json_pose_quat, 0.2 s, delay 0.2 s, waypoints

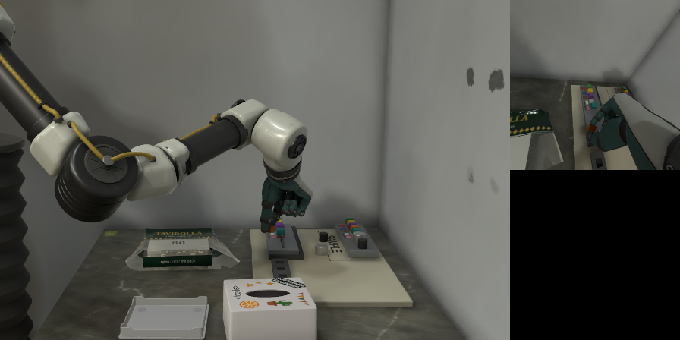R 502 -366 75, -8 30 -95, 97 24 0, 4, tips 15 33 125, 15 60 126, 7 44 71, -10 41 63, -22 39 57. Camera -384 -1154 411, 72 67 -19, 68 -73 1
{"arm": {"position": [0.502, -0.366, 0.075], "rotation": [0.125, -0.611, -0.776, -0.095], "gripper": 0.004, "thumb": [0.015, 0.033, 0.125], "index": [0.015, 0.060, 0.126], "middle": [0.007, 0.044, 0.071], "ring": [-0.010, 0.041, 0.063], "little": [-0.022, 0.039, 0.057]}}

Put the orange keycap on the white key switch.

{"arm": {"position": [0.519, -0.357, 0.077], "rotation": [0.113, -0.673, -0.723, -0.105], "gripper": 0.000, "thumb": [0.015, 0.037, 0.124], "index": [0.016, 0.056, 0.125], "little": [-0.021, 0.039, 0.057]}}
